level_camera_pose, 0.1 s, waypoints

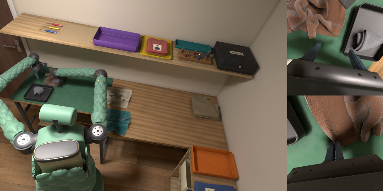R -675 1531 1453, 1 99 15, 10 -15 98, 4. L -865 1417 1465, 1 100 0, -10 0 -99, 85. Base. Camera 1547, 11 73 68, 99 -15 0
R331883613501599515510485598004 L284854616501600500490500401085 B500500500

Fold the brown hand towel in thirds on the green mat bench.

R334880613501599515510485598001 L285856616501600500489500401077
